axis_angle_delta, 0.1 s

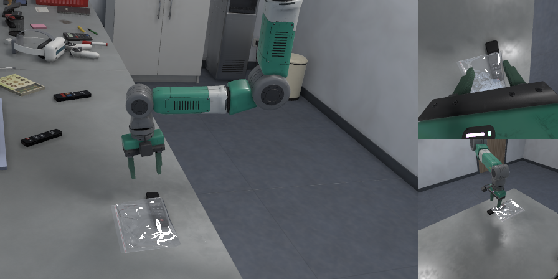R 244 -107 862, -16 0 -99, -99 2 16, 64. Base. Camera 580 1089 1612, -35 -82 -45, -93 33 14

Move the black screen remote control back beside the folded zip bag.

position: -2.8 -1.4 -2.6; rotation: -0.02 -1.00 0.00 7.1
base: 0.0 0.0 0.0
